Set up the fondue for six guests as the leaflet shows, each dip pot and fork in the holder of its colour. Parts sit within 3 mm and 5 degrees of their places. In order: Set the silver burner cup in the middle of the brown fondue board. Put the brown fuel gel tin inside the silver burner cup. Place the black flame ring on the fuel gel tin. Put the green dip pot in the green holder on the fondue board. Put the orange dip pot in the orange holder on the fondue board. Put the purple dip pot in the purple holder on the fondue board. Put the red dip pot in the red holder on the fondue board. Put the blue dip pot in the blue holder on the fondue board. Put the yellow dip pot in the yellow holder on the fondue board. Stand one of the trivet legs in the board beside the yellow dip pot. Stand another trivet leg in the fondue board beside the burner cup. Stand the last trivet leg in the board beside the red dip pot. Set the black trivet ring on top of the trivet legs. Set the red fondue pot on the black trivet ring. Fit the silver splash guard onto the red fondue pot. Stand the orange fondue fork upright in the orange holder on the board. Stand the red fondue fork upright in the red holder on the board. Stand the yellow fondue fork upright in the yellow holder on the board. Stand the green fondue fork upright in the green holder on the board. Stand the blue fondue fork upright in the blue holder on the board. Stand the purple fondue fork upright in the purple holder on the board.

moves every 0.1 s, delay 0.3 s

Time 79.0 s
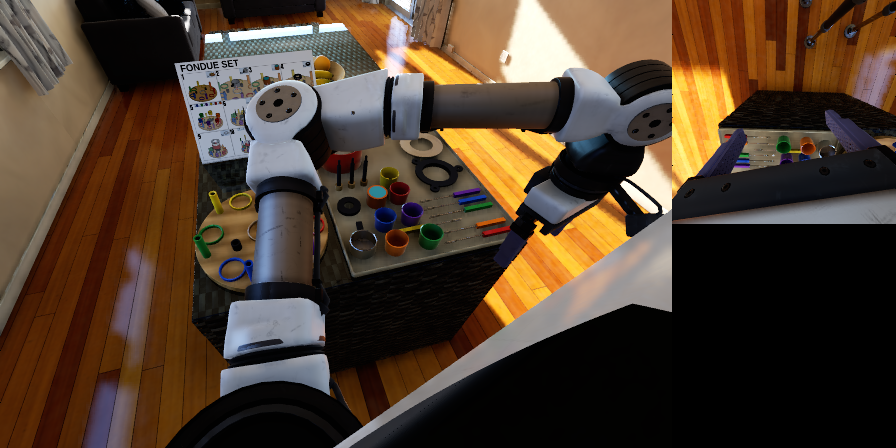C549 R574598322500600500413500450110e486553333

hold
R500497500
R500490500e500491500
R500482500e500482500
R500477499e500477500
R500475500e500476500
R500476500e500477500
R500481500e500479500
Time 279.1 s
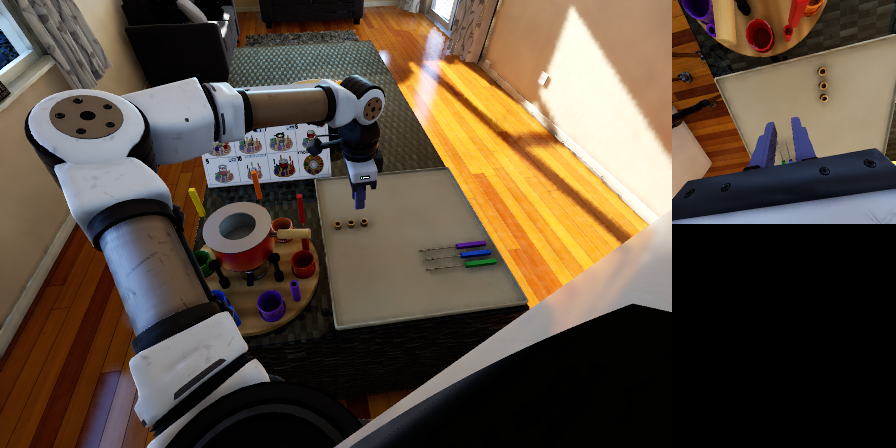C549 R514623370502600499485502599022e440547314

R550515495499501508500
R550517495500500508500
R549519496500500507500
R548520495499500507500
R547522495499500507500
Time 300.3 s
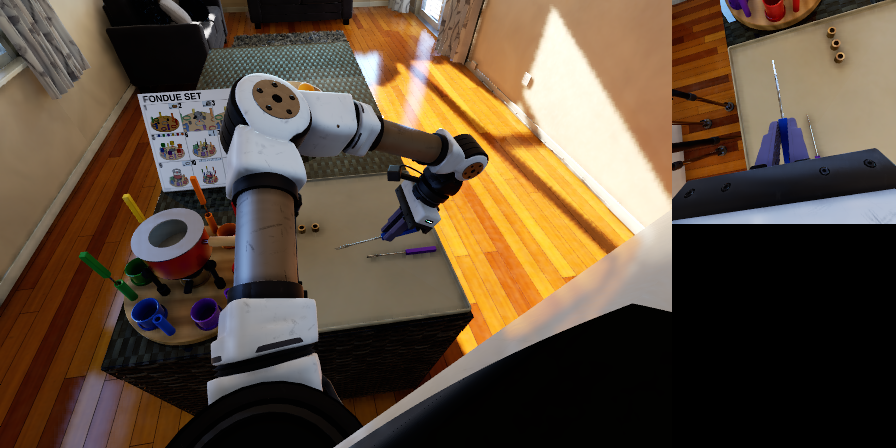C549 R527636358451587494488500599012e474550330

R453488485501500486500e432503453
R454489485502500486500e439503447
R454490484502500486500
R453491484501499486500
R452492484501499486500
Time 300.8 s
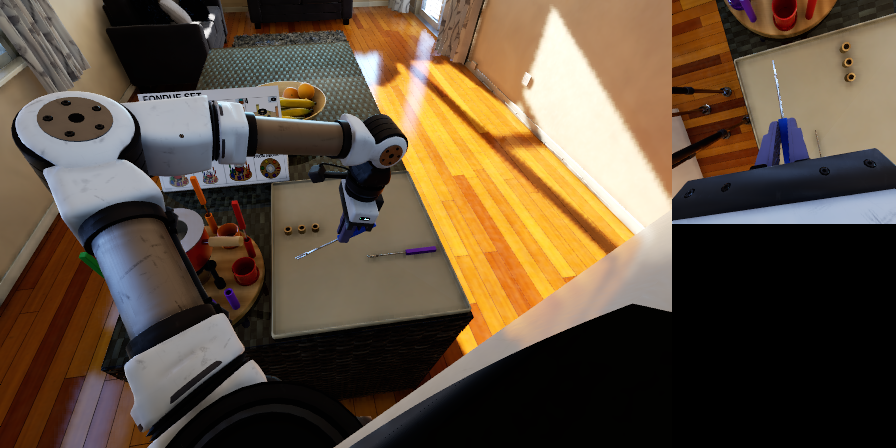C549 R500626349478597497488500599012e435546310

R452493484502500485500
R452494484502500485500
R453495484501500486500e478520436
R453496485501500486500e485521441
R452496485502500486500
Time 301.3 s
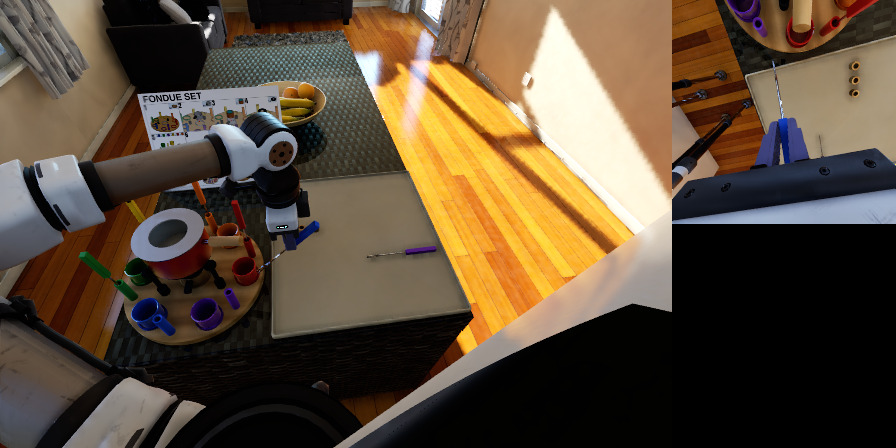C549 R474621340505600501487500599012e409553275

R452497484502499486500
R452498484502499486500
R452498484502500485500
R453499484501501485500
R452500484501500486500e502524481
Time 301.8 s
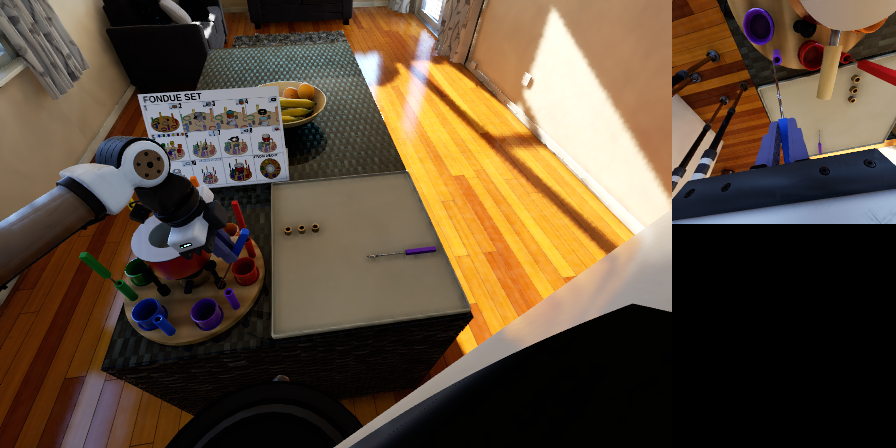C549 R449619332532595504487500599012e401566244

R452501484502500486500e502523487
R453502484502500486500e502521492
R459504486501500488500
R466505489501500490500
R476507492501500493500
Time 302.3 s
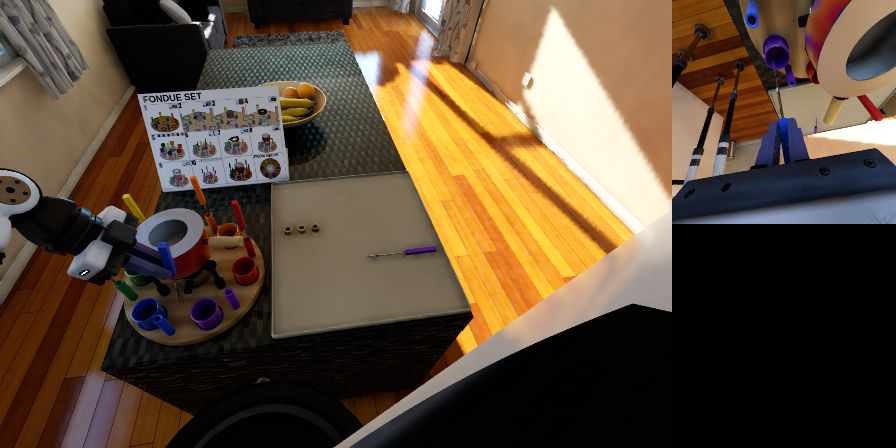C549 R422618323557582508487500599012e401579229

R485506495501500496500
R494504498
hold
hold
R500500500
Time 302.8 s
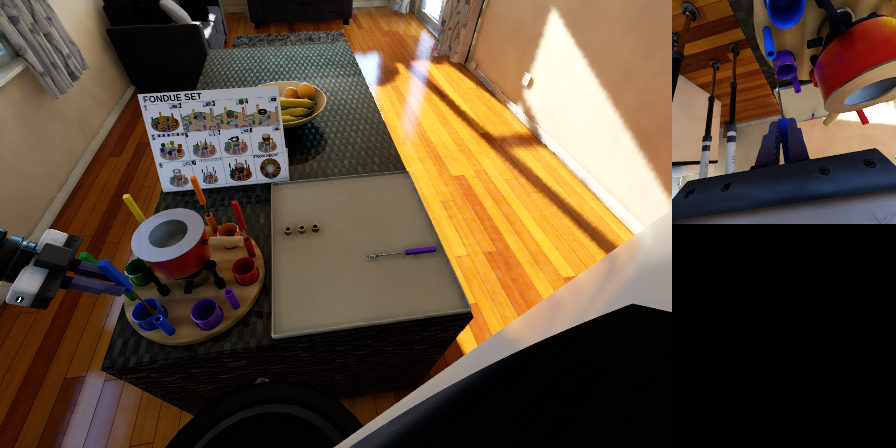C549 R406621317570571509487500599012e402587229

hold
R499504500
R499509500
R500517500
R500524500
R500527498
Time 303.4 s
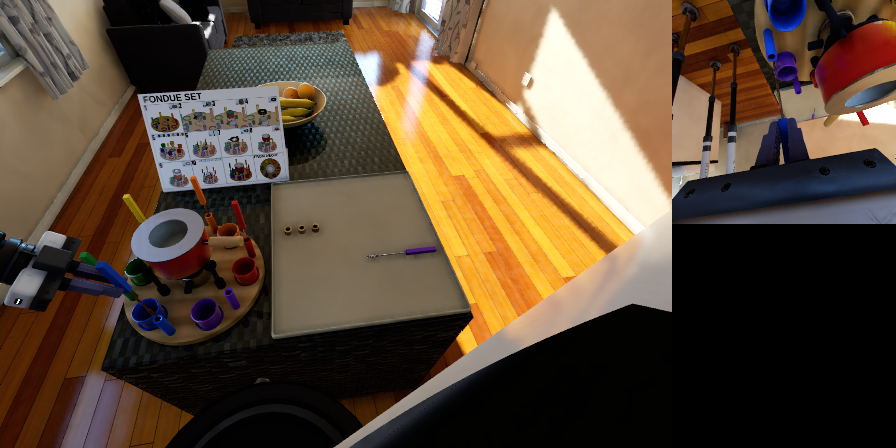C549 R405623317570570509487500599012e402587230

R500527497501500501500
R500528496502500501500
R501526496503500501500
R500518498
R499507500
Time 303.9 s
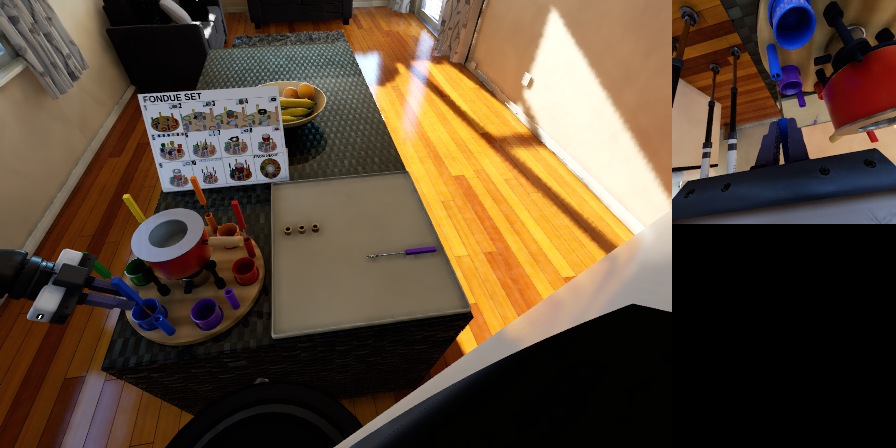C549 R405635316570570510487500599012e403593229

R499502500
hold
R500501499
hold
R500501500499500500513
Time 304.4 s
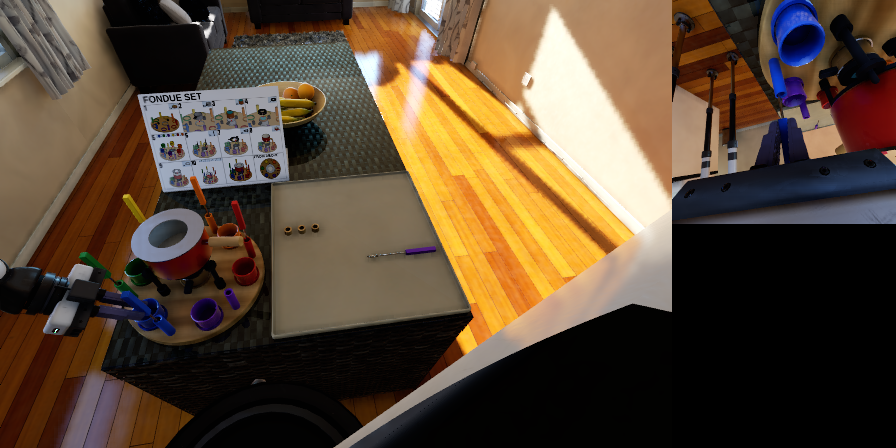C549 R405643316570570512487497599012e404597227

hold
hold
hold
hold
hold
hold
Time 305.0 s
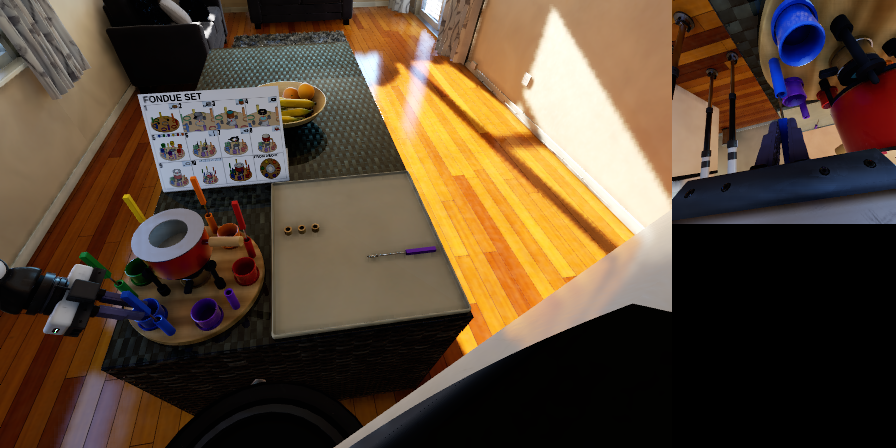C549 R405643316570570512486497599012e404597228

hold
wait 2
R493493499
R486485498
R480476497
R480469497500500501500
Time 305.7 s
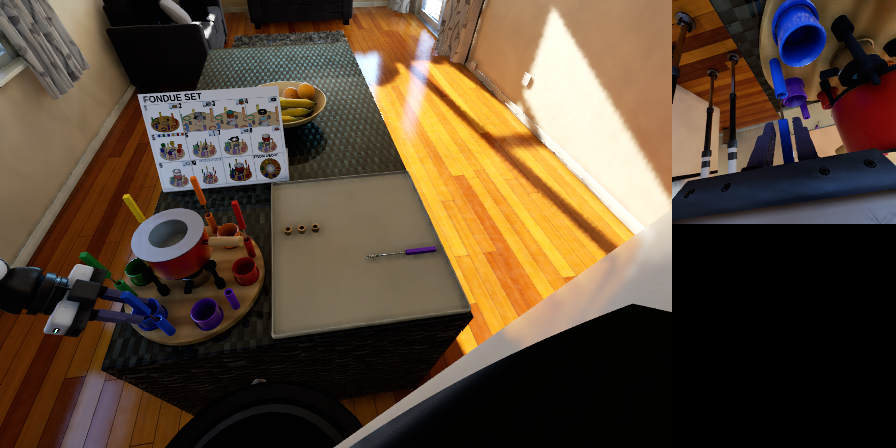C549 R405643316570570511487497599025e404597228

R495462502499500503500
R515459508499500506500
R531466513499500509500
R540475516499500511500e499480498
R545483518498500512500e499483503
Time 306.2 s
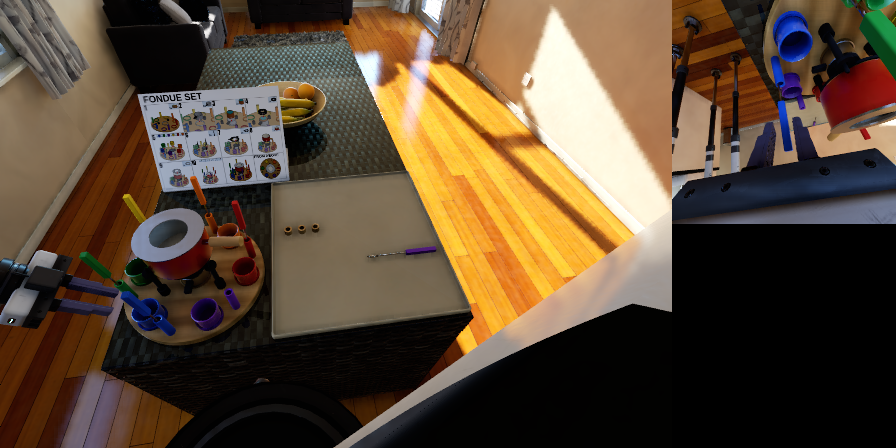C549 R398629315569572511487498599025e402588229

R547488519498500512500
R548493519499500512500
R549496519499500512500
R548497519498500512500
R548499519498500512500
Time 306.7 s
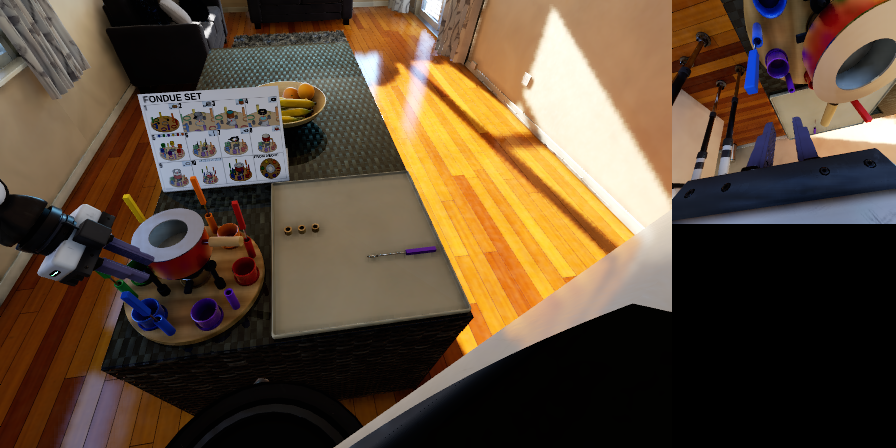C549 R419616324552585509487498599025e401577230

R549501519498500512500
R549503518499500512500e504476542
R548504518499500512500e507477547
R548505519498499512500e512474553
R548505519498499512500e518474558
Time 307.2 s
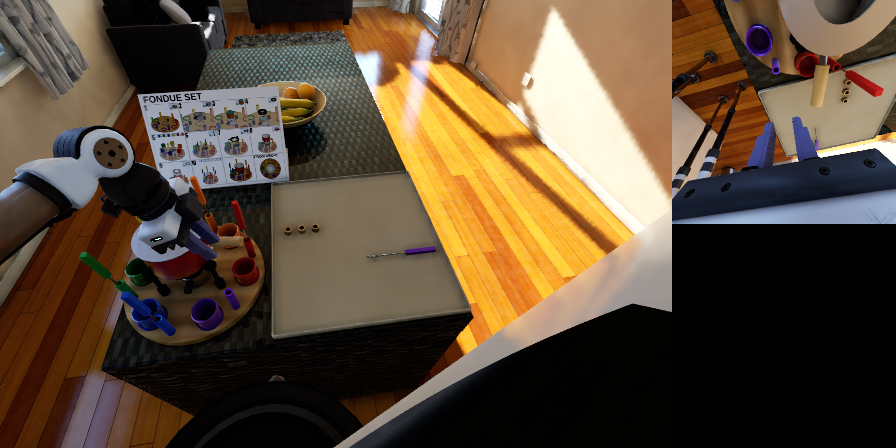C549 R443615333533594506488498599025e401563244

R548507519498500512500e523477560
R548508519498500512500e529480562
R547508518499500512500e533493563
R547509518499500512500e536504563
R547511518498499512500e543503561
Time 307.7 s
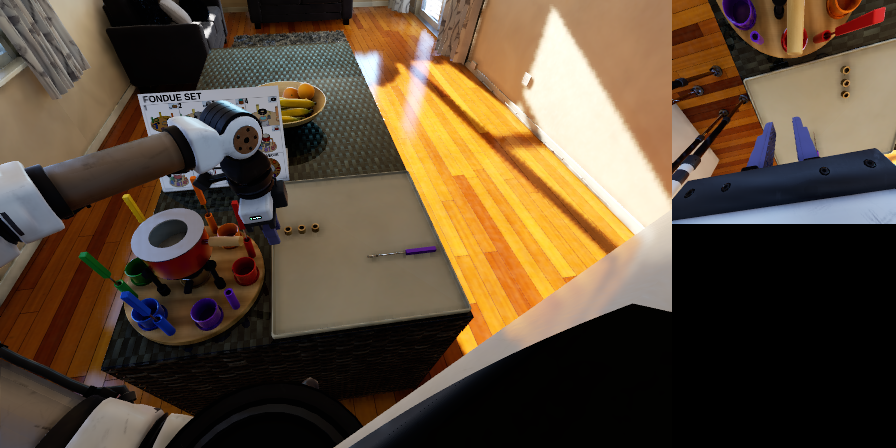C549 R470617343510599503488499599025e410549274

R547513518498499512500
R548513518498500511500
R547514518499500511500
R546516518499500512500
R546517518498500512500
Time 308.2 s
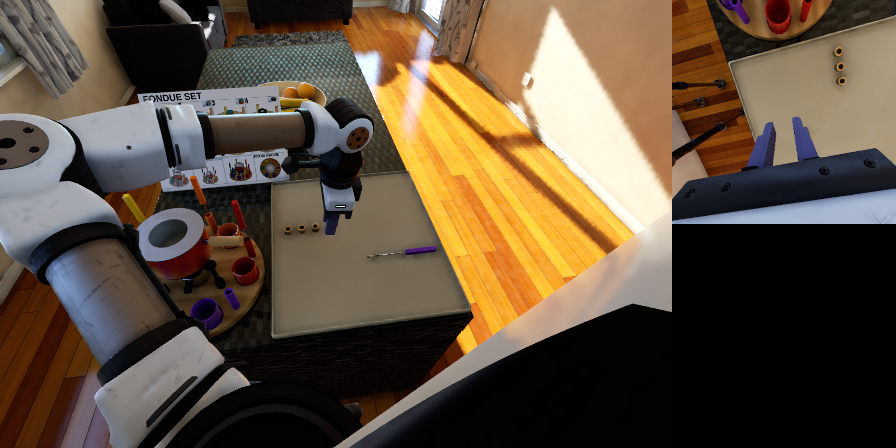C549 R498623354484599499487499599025e432547308

R546519517498500511500
R545522516499500510500e566517524
R543524516499500510500
R541528516499500510500
R539533515499500509500
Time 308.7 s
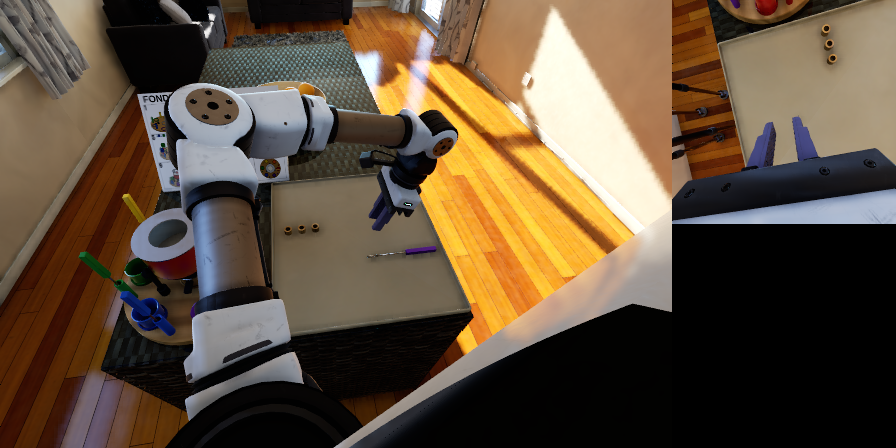C549 R523632364463593495487500599025e466552329

R534538513499500508500
R528542510499500507500
R517542507499501504500
R507539504
R502530502501500500500
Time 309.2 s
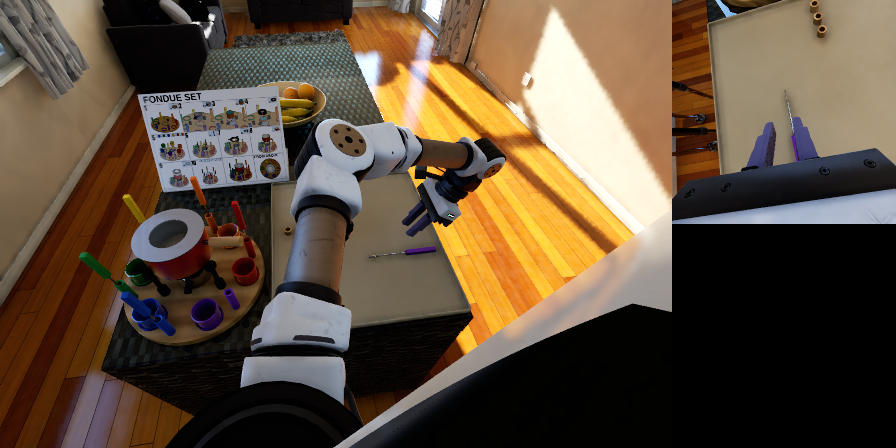C549 R545649372446584492486500599025e502569335

R500520500
R500510500
hold
hold
hold
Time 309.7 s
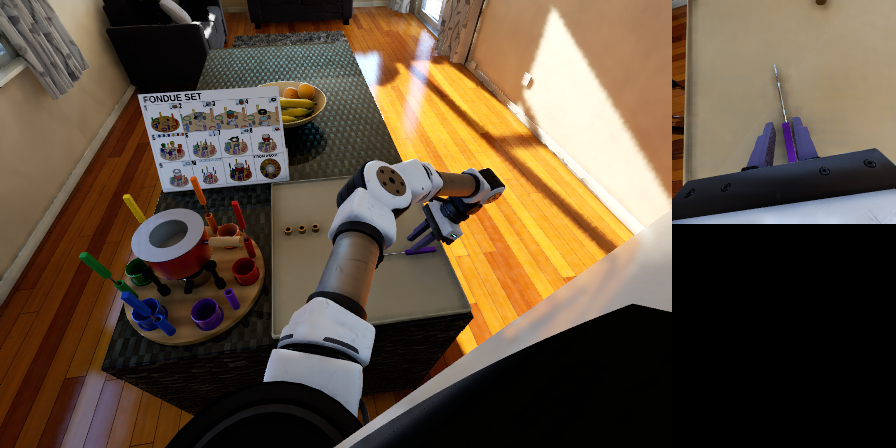C549 R550667373443582492486500599025e514582333

R500504500
R500509500
R500513500
R500515500
R500512500
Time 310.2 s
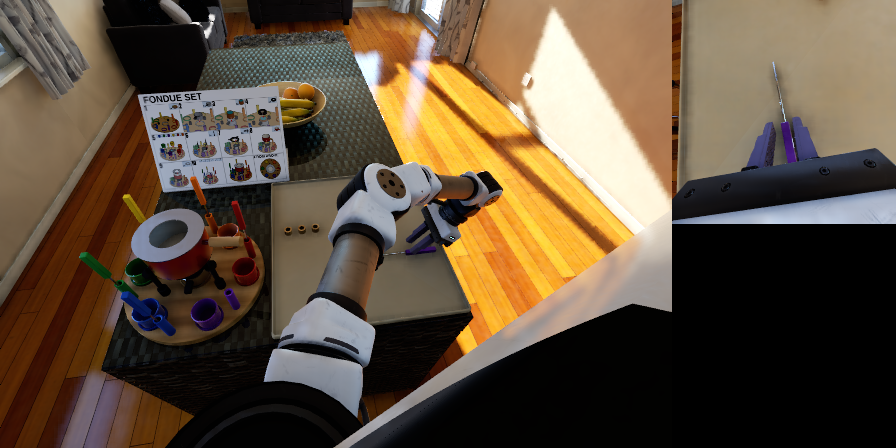C549 R549669374443582492486500599025e514583333

R500506500
hold
hold
R500500500500500500475
hold
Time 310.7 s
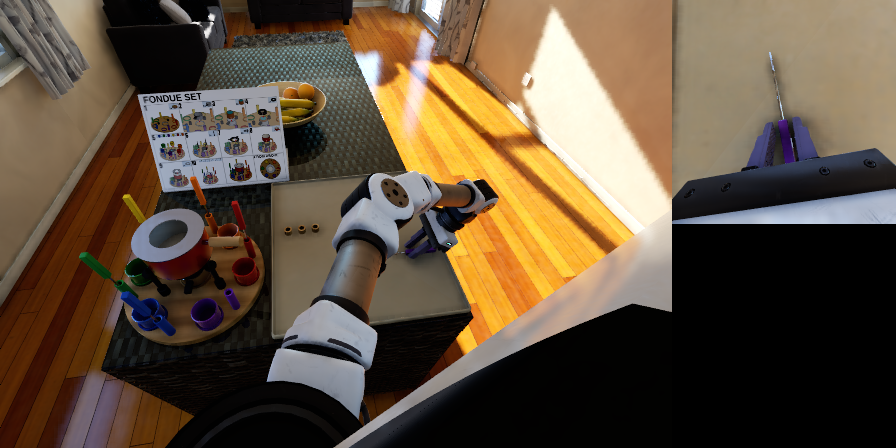C549 R549674374443582492486500599025e515587332

hold
hold
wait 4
R498492499500501499500
R496485499500503498500
R491483498500507496500
